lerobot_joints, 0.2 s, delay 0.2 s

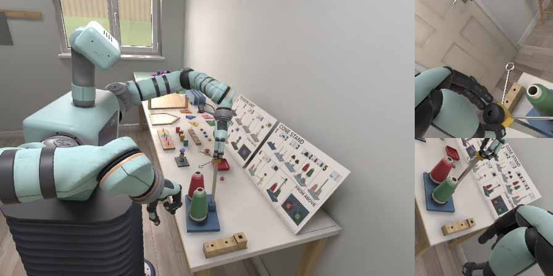R joints 75 131 -58 131 155 -61 -15, 331 -336 312, 0 0 -100, 69 72 0, 18, tips 13 18 104, 13 61 105, 5 37 62. L joints 103 50 -75 95 137 -67 -8, 470 -8 278, 1 0 -100, -1 100 0, 30, tips 13 -18 104, 20 -61 106, 5 -61 105. Torso joints 236. Base. Camera 376 -724 701, 7 89 -46, 100 -3 8
{"right_j1.pos": 74.6, "right_j2.pos": 131.4, "right_j3.pos": -58.4, "right_j4.pos": 131.0, "right_j5.pos": 154.8, "right_j6.pos": -61.5, "right_j7.pos": -14.9, "right_grip.pos": 22, "right_thumb_x.pos": 12.6, "right_thumb_y.pos": 18.0, "right_thumb_z.pos": 103.9, "right_index_x.pos": 13.0, "right_index_y.pos": 60.6, "right_index_z.pos": 105.0, "right_middle_x.pos": 5.4, "right_middle_y.pos": 36.6, "right_middle_z.pos": 61.8, "left_j1.pos": 103.2, "left_j2.pos": 49.7, "left_j3.pos": -75.4, "left_j4.pos": 95.5, "left_j5.pos": 136.7, "left_j6.pos": -66.9, "left_j7.pos": -7.7, "left_grip.pos": 37, "left_thumb_x.pos": 12.8, "left_thumb_y.pos": -18.0, "left_thumb_z.pos": 104.2, "left_index_x.pos": 19.7, "left_index_y.pos": -60.7, "left_index_z.pos": 105.8, "left_middle_x.pos": 5.1, "left_middle_y.pos": -60.8, "left_middle_z.pos": 105.2, "t1.pos": 236.3, "forward.pos": 0.0, "left.pos": 0.0, "turn_left.pos": 0.0}

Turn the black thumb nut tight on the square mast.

{"right_j1.pos": 74.8, "right_j2.pos": 131.6, "right_j3.pos": -58.1, "right_j4.pos": 130.9, "right_j5.pos": 155.3, "right_j6.pos": -61.9, "right_j7.pos": -14.8, "right_grip.pos": 23, "right_thumb_x.pos": 12.7, "right_thumb_y.pos": 18.6, "right_thumb_z.pos": 103.9, "right_index_x.pos": 13.0, "right_index_y.pos": 60.5, "right_index_z.pos": 105.0, "right_middle_x.pos": 5.4, "right_middle_y.pos": 36.9, "right_middle_z.pos": 62.0, "left_j1.pos": 120.3, "left_j2.pos": 53.5, "left_j3.pos": -94.3, "left_j4.pos": 109.7, "left_j5.pos": 107.5, "left_j6.pos": -50.3, "left_j7.pos": 47.6, "left_grip.pos": 38, "left_thumb_x.pos": 12.4, "left_thumb_y.pos": -17.5, "left_thumb_z.pos": 104.2, "left_index_x.pos": 19.7, "left_index_y.pos": -60.6, "left_index_z.pos": 105.8, "left_middle_x.pos": 5.0, "left_middle_y.pos": -61.1, "left_middle_z.pos": 105.2, "t1.pos": 234.3, "forward.pos": 0.0, "left.pos": 0.0, "turn_left.pos": 0.0}
